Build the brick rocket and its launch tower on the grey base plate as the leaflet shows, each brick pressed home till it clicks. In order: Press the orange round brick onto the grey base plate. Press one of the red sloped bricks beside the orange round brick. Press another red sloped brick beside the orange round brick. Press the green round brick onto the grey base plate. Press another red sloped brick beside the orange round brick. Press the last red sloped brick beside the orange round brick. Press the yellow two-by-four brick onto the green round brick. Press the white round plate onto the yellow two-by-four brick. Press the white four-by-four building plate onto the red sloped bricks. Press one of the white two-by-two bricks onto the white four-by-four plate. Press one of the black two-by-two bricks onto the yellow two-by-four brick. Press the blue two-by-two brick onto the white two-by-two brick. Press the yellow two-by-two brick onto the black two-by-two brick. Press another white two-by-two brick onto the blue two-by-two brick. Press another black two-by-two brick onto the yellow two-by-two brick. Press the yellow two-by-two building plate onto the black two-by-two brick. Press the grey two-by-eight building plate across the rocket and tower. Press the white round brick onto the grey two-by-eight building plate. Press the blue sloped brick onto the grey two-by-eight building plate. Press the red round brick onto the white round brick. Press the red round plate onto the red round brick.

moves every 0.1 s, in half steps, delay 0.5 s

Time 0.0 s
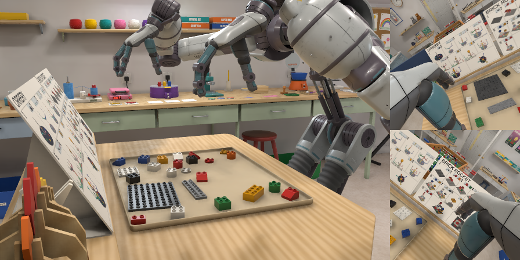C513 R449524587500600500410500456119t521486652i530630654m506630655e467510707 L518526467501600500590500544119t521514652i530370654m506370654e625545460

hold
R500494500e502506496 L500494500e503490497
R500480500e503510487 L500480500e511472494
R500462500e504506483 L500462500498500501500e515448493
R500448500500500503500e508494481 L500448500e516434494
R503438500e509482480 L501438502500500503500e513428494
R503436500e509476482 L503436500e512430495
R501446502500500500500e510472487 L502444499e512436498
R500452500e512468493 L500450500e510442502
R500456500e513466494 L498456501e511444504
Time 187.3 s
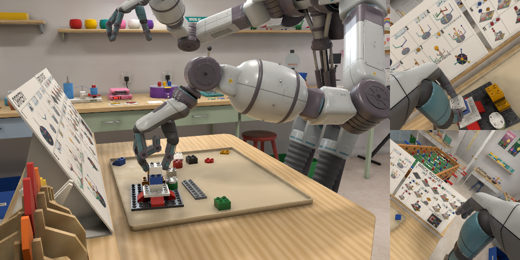C513 R437493619500600500410500456119t521486652i530630654m506630655e491492729 L476575469500600500597500523013t522466653i524420654m509444579e609543493

L500504500
L500510500
L500516500
L500522500
L500526500
L500522500
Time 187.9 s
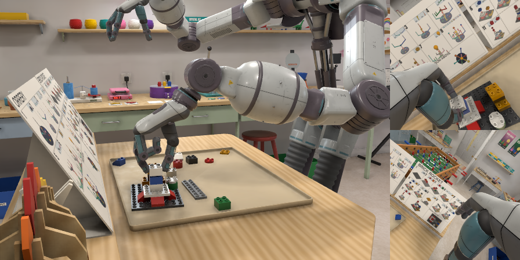C513 R437493619500600500410500456119t521486652i530630654m506630655e491492729 L476576469500600500597500523013t522466653i524420654m509444579e609543493

hold
Lt501478494
hold
hold
L502510499
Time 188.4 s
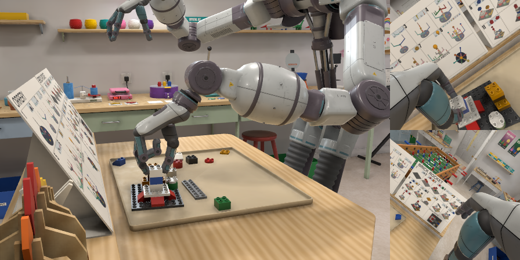C513 R438493619500600500410500456119t521486652i530630654m506630655e491492729 L476577469499600500597500523013t522466653i524420654m509444579e610543493

L503500500500500500500t501483496i502517495
Lt501494499i501506499
L503500500t500501500i501500500
Li500499500
Lt500501500
Li500500499
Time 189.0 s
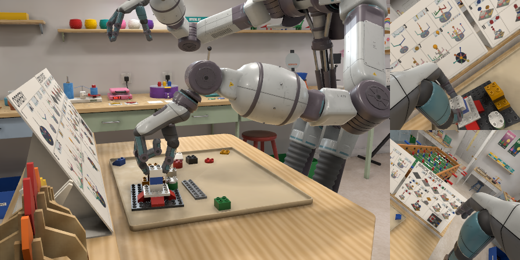C513 R437494619500600500410500456119t521486652i530630654m506630655e491492729 L476577470500600500597500524013t522466653i523420654m509444579e610544493

Lt500502500i500499500
Li500499500
L500498500t500502500i500499500
L500488500t500503500i499496500m500501503
L500476500t500503500i499495500m500501508
L501462504m500502509
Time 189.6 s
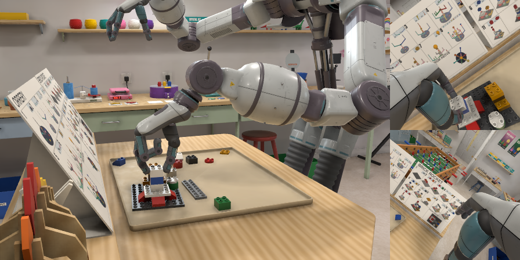C513 R437493619500600500410500456119t521486652i530630654m506630655e491492729 L476577470499600500597501524018t522469653i523417655m509444579e610544493

L503456513m500500508
L509466536500498500500m500500506
L516486564500496500500
L524510589502494499500
L527522602502494499500
L529530608499492498500m500500501
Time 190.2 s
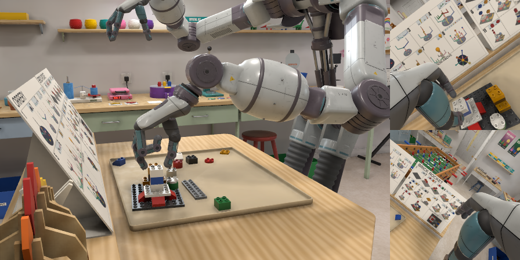C513 R437493619500600500410500456119t521486652i530630654m506630655e491492729 L476571470499600500597501524023t521472653i522412655m509446587e610542492

L530532612499492498500
L530532615502494499500
L529532614502494499500
L529532611502494499500
L529532611500494497500
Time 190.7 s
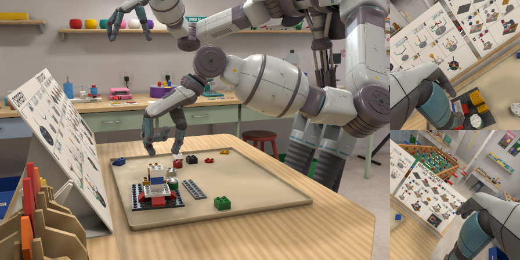C513 R437493619500600500410500456119t521486652i530630654m506630655e491492729 L481570489499600500596501527023t521472653i522411655m509446592e615549499

L527528605499494498500
L525526596499494498500
L524524586500494500500
L521522576502496499500
L518520566502496499500
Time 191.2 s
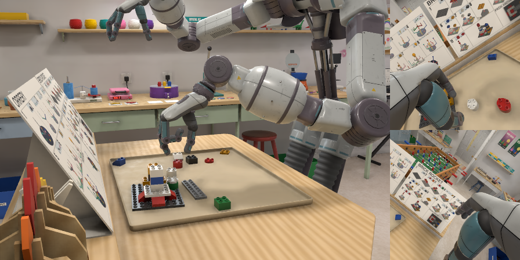C513 R437493619500600500410500456119t521486652i530630654m506630655e491492729 L489578518500600500594500533023t521472653i522411655m509446593e620560512

L514516558
L514514548500498500500
L510510538500498500500
L505506522
hold
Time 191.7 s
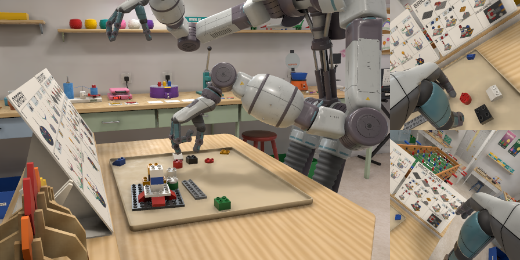C513 R437493619500600500410500456119t521486652i530630654m506630655e491492729 L495584540500600500593500538023t521472653i522411655m509446593e623566525

hold
hold
hold
L500510500
L501520502
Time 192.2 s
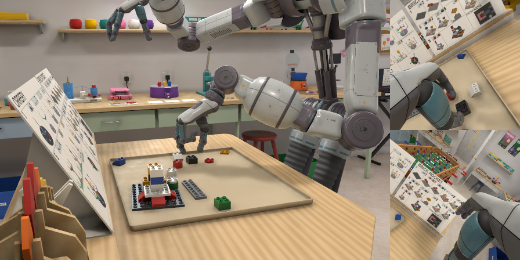C513 R437493619500600500410500456119t521486652i530630654m506630655e491492729 L497587550500600500592500540023t521472653i522411655m509446593e625568531

L503530500
L502530499
L499526498
L500518500
L500510500
hold
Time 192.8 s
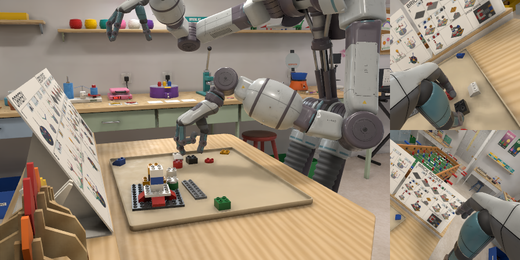C513 R437493619500600500410500456119t521486652i530630654m506630655e491492729 L497590550501600500592499539023t521472653i522411655m509446593e626569531

hold
Lt500499500i500501500
Lt500496500i500504500
hold
Lt500496500i500504500
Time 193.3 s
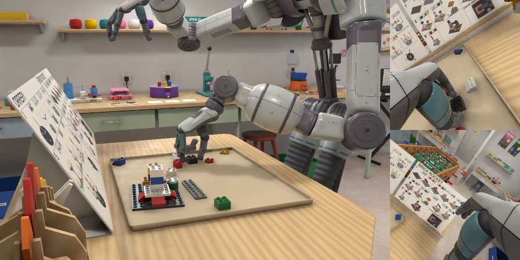C513 R437493619500600500410500456119t521486652i530630654m506630655e491492729 L497595550501600500592499540023t521472653i522411655m509446593e627569532

Lt500497500i501504500
Lt500497500i501504500
Lt500497500i501504500
Lt500497499i500504499
Lt501488497i501513496m500500497
Lt502479494i503521493m500501496
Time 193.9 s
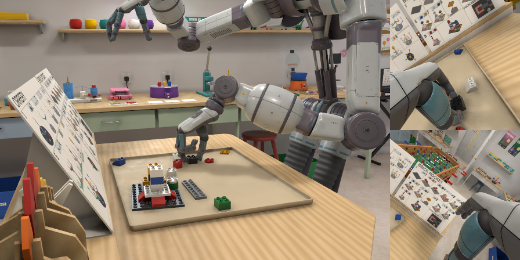C513 R437493619500600500410500456119t521486652i530630654m506630655e491492729 L497594550500600500592499540016t522467653i523416655m509446593e627569532

Lt502477493i503521493m500501496
Lt502477493i503522493m500500496
Lm500500496
Lm500500496
Lm500500496
hold
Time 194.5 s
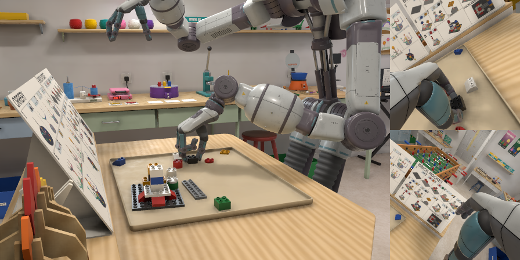C513 R437493619500600500410500456119t521486652i530630654m506630655e491492729 L497594550500600500592499540012t522465652i523420654m509447589e627569532

L500494500m500500496
L500484500
L499470496
L495458488m500498499
L486456470500502500500
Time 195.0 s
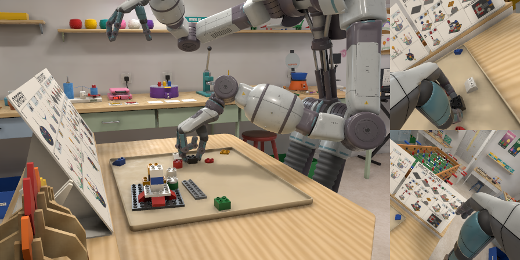C513 R437493619500600500410500456119t521486652i530630654m506630655e491492729 L497594550500600500592499540012t521465652i523419654m509446583e627569532

L475460448500504500500
L469468427499506498500
L460470414500508500500e469470440
L454472403500510500500
L452472394500510500500
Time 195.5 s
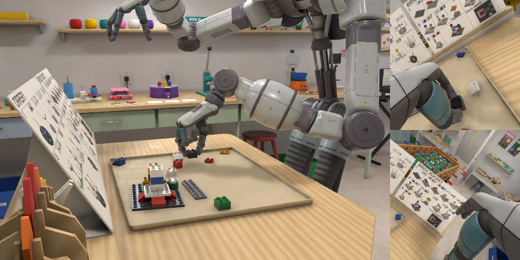C513 R437493619500600500410500456119t521486652i530630654m506630655e491492729 L496587548500600500592500539013t521465652i523419654m509445579e624568530

L453472396500510500500
L456472399501510502500
L459474409501508502500
L463478417501506502500
L466482427500506500500
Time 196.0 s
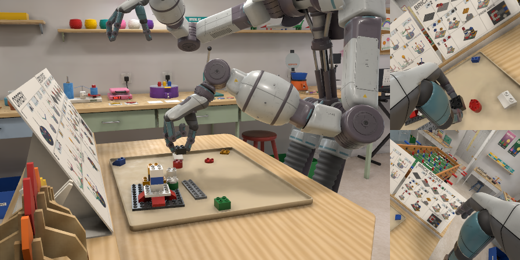C513 R437493619500600500410500456119t521486652i530630654m506630655e491492729 L486579525501600500595499532013t521465652i523419654m509445579e616560515

L469486434500506500500
L474494446498506501500
L481506458
L488518473
L494520487
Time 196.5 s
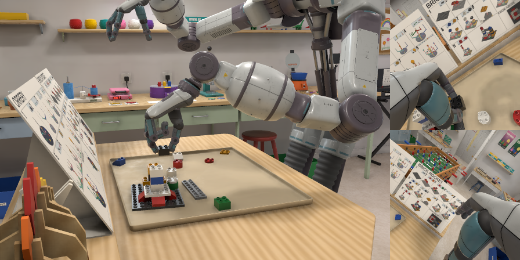C513 R437493619500600500410500456119t521486652i530630654m506630655e491492729 L476573503501600501597499526013t521465652i523419654m509445579e608552504

L497516497
L500508500500502500500
hold
L500500500
hold
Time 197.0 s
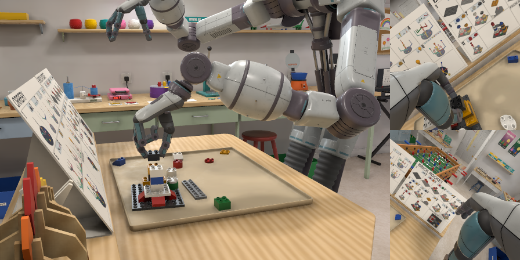C513 R437493619500600500410500456119t521486652i530630654m506630655e491492729 L471575493501600500597499523013t521465652i523419654m509445579e605549501

hold
L501502502500498500500
L501502502501496502500
L501506502
L500508500
hold
L500504500
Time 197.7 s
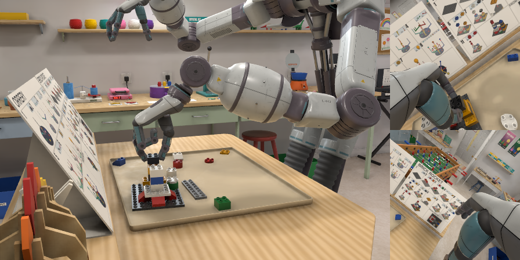C513 R437493619500600500410500456119t521486652i530630654m506630655e491492729 L471576493501600500598499522013t521465652i523419654m509445579e605549501

L500502500
L500504500
hold
L500504500
L500510500
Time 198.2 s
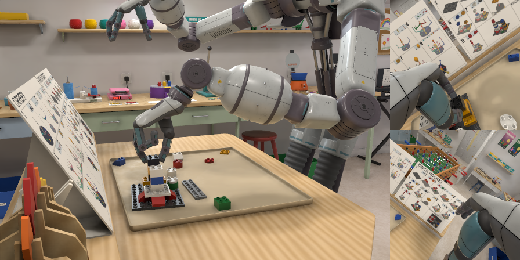C513 R437493619500600500410500456119t521486652i530630654m506630655e491492729 L472577493500600501597500524013t521465652i523419654m509445579e606550502

L501516502
L501522502t504477493m500499499
L500528500
L500524500
Lt502478494i504522493
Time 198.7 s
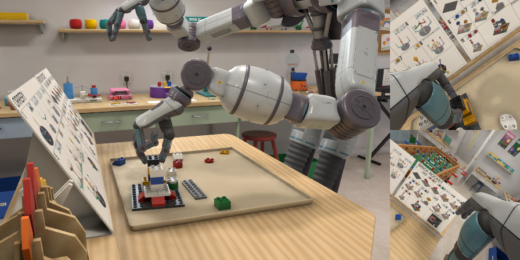C513 R437493619500600500410500456119t521486652i530630654m506630655e491492729 L472578493500600501597500524013t521465652i523420654m509445579e606550502

hold
hold
hold
L501510502
L501502502500500500500t501483496i502517496
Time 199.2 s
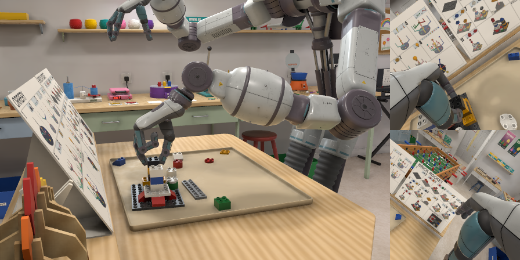C513 R438493619500600500410500456119t521486652i530630654m506630655e491492729 L472579493499600501597501524013t521465652i523419654m509444579e606550503

L500500500t501495499i501506499
Lt500501500i500500499
Li500499500
hold
Lt500501500i500499500
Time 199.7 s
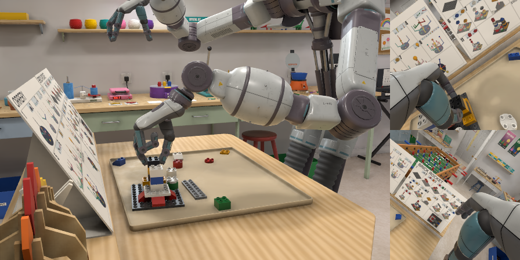C513 R437494619500600500410500456119t521486652i530630654m506630655e491492729 L472579493499600501597501524013t521465652i524419654m509444578e607551503

L500500500
L500496500t500505500i500496500m500500501
L500488500t500509500i499491500m500501506
L502482499m500502509
L503482500i499495500m500502509
L501490502m499500507
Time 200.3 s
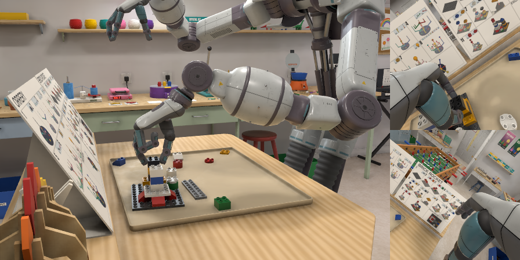C513 R437493619500600500410500456119t521486652i530630654m506630655e491492729 L472579493499600501597501524017t521468653i523417654m509444578e607550503

L500496500i499499500m499500505
hold
hold
Lm500500501
Lt500502501i500498501
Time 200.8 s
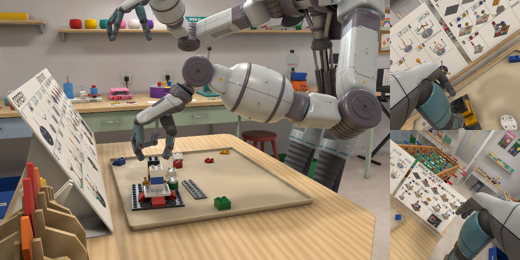C513 R437493619500600500410500456119t521486652i530630654m506630655e491492729 L472575493499600501597501524029t521476653i522408654m509446590e606550502

Lt500509502i499489502
Lt500521502i499477501
Lt500529499i500474499
Lt501523498i501477496
Lt501516497i501487497
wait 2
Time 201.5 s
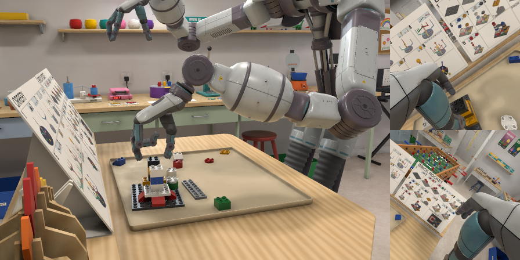C513 R437493619500600500410500456119t521486652i530630654m506630655e491492729 L472575493499600501597501524048t521488655i521394656m508446593e606550502

hold
L506504511500510500500t500492501i500503501
L515506524500524500500t500488501i500507502
L523508538500538500500t500487501i500509502
L527508548500548500500t499489500i500510501
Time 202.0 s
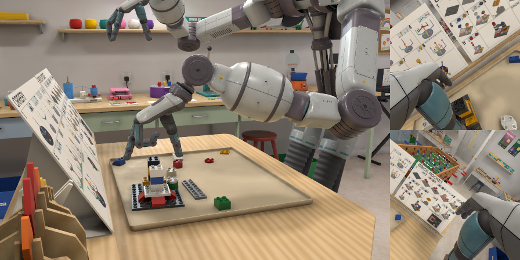C513 R437493619500600500410500456119t521486652i530630654m506630655e491492729 L472575493499600501597501524085t522513652i521370653m508446593e606550502

L531512557500558500500t499490500i500510500
L534514563500564500500t500490500i500510500
L535514567502566499500t501490496i500509499
L536512566502568499500t501489489i499510497
L537512568502568499500t502490484i501510491
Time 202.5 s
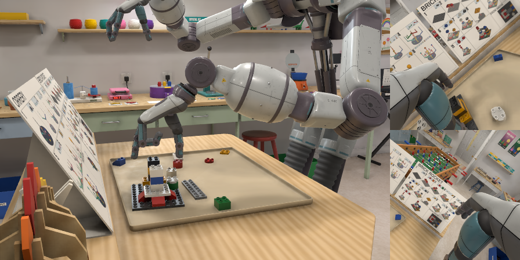C513 R437493619500600500410500456119t521486652i530630654m506630655e491492729 L476576500499600500600501501065t522498653i522381655m508446593e610548498

L539514569502568499500t502493487i502510487
L537514570502566499500t501496491i503508485
L537512568502566499500t500495496i501503492
L539512569503566497500i501503495
L539514569503568497500t500500501i500501500
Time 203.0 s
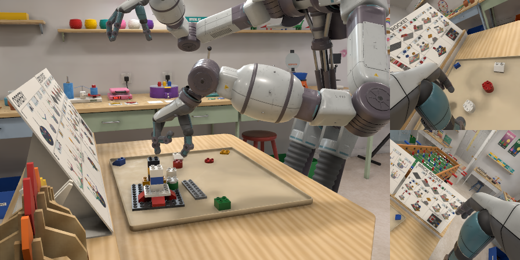C513 R437493619500600500410500456119t521486652i530630654m506630655e491492729 L485579517499600499585500447037t523480642i522399651m508446593e613544493

L540514568502568499500t500497500i500505500m500500498
L542514567500568497500t500501499i500502499m500499500
L542512567500566497500t500501500i500500499
L540512568500566497500t500500499i500500499m500500501
L542512567500566497500
